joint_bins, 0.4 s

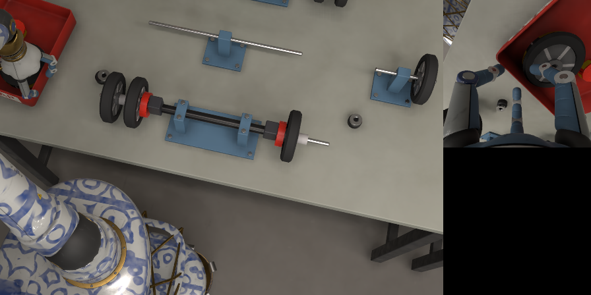R joints -68 30 -46 108 27 53 -2, 430 231 59, 0 0 -100, 98 20 0, 51, tips 0 -33 147, 29 17 147, -29 17 147. Torso joints 440. Base. Camera -40 -314 1293, 30 6 -95, 19 -98 0

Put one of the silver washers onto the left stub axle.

121 122 119 124 124 138 131 92 128 127 128 128 128 128 128 128 128 128 128 128 128
